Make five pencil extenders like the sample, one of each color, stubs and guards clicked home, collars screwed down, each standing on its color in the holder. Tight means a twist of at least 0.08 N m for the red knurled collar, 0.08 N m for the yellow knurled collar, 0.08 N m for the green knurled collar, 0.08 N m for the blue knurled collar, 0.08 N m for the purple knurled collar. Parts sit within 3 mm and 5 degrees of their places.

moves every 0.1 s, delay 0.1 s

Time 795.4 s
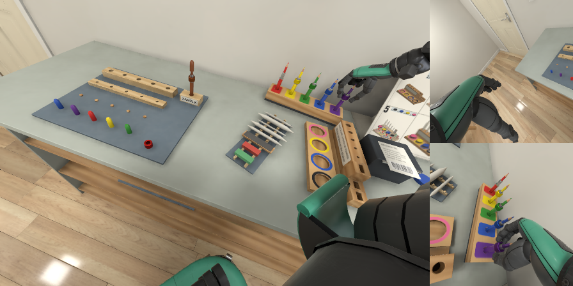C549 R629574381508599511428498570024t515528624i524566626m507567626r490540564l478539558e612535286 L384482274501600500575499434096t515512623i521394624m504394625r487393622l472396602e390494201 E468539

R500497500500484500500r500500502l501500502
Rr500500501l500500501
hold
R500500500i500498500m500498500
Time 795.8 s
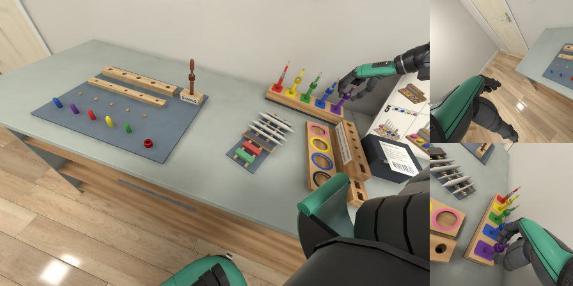C549 R628574381507599512419498559024t515528624i524566626m507567626r490540566l479539559e609534291 L384482274500600500575500434096t515512623i521394624m504394625r487393622l472396602e391494201 E468539

R500500501500501500500t500505500i500493500m500494500
R500499501500502500500
R500500501500513500500i500493499m500494499
R499500500500530500500t500503499i500497499m499498499
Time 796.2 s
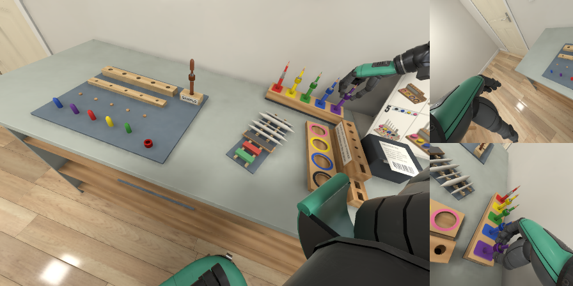C549 R628574382508599511424499565017t515530625i524561626m507562626r490540566l479539559e611534288 L384482274500600500575499434096t515512623i521394624m504394625r487393622l472396602e391494200 E468539

R499500499500542500500t500508497i499496498m499497498r500500499l500500499
R499500500501547500500t502513496i499495498m499496498r500500497l501500497e515506466
R499500501501549499500m500495498
R499499502501550499500i499494498m500494498r500500497
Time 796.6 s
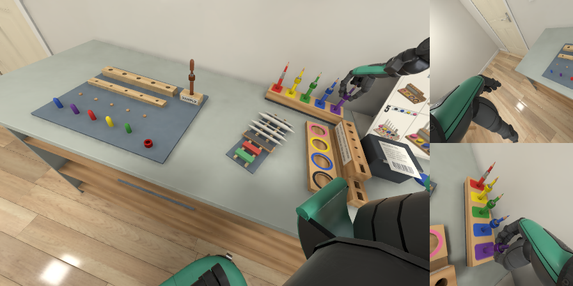C549 R628574382513599504478499598015t515532624i524561626m506562625r490540564l479539557e617536275 L384482274500600500575500434096t515512623i521394624m504394625r487393622l472396602e391494201 E468539

R499499502500551499500t502510497r500500497l501500498e500494500
R499499502500552500500l500500498
R500499502500555499500r500500497l500500498
R500499502500558499500r500500497l500500498
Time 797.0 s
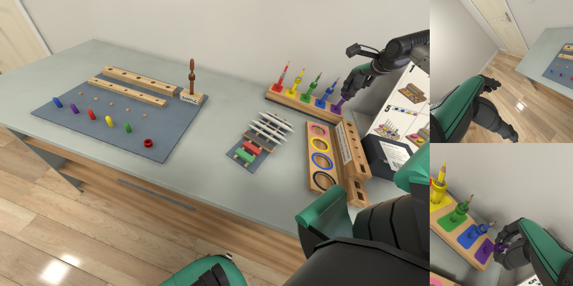C549 R628574382511599494551500586015t515532624i524561625m506562626r490540561l479539555e615533278 L384482274500600500575500434096t515512623i521394624m504394625r487393622l472396602e391494201 E468539

R501498501500559499500
R501498501500559499500r500501497l500501498
R501498501499559499500
R500498500499548499500
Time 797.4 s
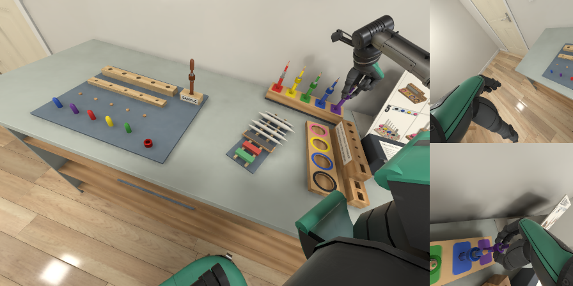C549 R628574383502599488598501519015t516531624i524561625m506561626r490541557l479540552e605532297 L384482274500600500575500434096t515512623i521394624m504394625r487393622l472396602e391494200 E468539

R499498499499526499500
Rr499501499l500501499
hold
hold
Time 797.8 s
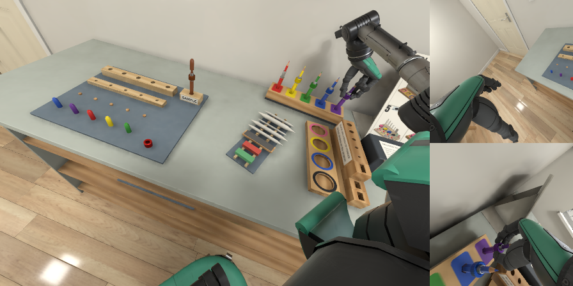C549 R628574382499599487600500496015t516531624i524561625m506561626r490542556l478541551e599532304 L384482274500600500575500434096t515512623i521394624m504394625r487393622l472396602e391494200 E468539

R499499499i498494498r500502499l500501499
Rt500506499i499497499m500497499r500501500
R500499499500498500500t500501500i500499500m500499500r500499500l500500501
R500499499500487500500t500499500i500501500m500501500l500499501
